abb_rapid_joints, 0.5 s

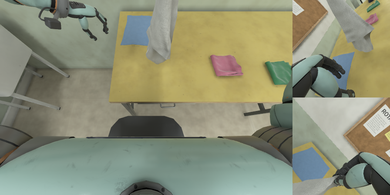R joints 107 46 -43 100 121 -141 121, 502 -68 1253, 13 0 -99, 99 2 13, 0, tips 12 39 104, 19 40 105, 3 40 106. L joints 144 74 -143 117 -43 19 149, 483 181 1044, 4 -9 -100, -65 75 -9, 37, tips 13 -15 104, 18 -65 105, 3 -64 105. Torso joints 230. Base. Head 0 63. Camera 125 1 1325, 32 0 -95, 0 -100 0
T_ROB_R: MoveAbsJ [107.4,45.6,-43.5,99.7,121.5,-141.4,121.1], vmax, fine, tool0;
T_ROB_R: g_MoveTo 0.0;
T_ROB_R: Set_thumb [11.7,38.5,103.9];
T_ROB_R: Set_index [19.0,40.1,104.9];
T_ROB_R: Set_middle [3.1,39.6,105.9];
T_ROB_L: MoveAbsJ [144.1,74.5,-143.5,117.0,-42.7,19.4,148.9], vmax, fine, tool0;
T_ROB_L: g_MoveTo 37.5;
T_ROB_L: Set_thumb [12.6,-14.5,104.4];
T_ROB_L: Set_index [18.0,-64.7,105.4];
T_ROB_L: Set_middle [3.4,-64.4,105.4];
Set_torso [229.8];
Set_base [0.0,0.0,0.0];
Set_head [-0.1,63.0];

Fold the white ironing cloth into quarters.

T_ROB_R: MoveAbsJ [102.5,44.2,-36.3,100.7,118.3,-139.1,110.5], vmax, fine, tool0;
T_ROB_R: Set_thumb [17.7,69.9,84.5];
T_ROB_R: Set_index [14.0,16.8,90.6];
T_ROB_R: Set_middle [5.2,26.5,97.4];
T_ROB_L: MoveAbsJ [140.2,76.2,-141.2,117.3,-36.8,17.1,153.3], vmax, fine, tool0;
T_ROB_L: g_MoveTo 39.7;
T_ROB_L: Set_thumb [12.7,-13.1,104.4];
T_ROB_L: Set_index [18.0,-66.0,105.4];
T_ROB_L: Set_middle [3.4,-65.7,105.4];
Set_head [-0.1,62.9];
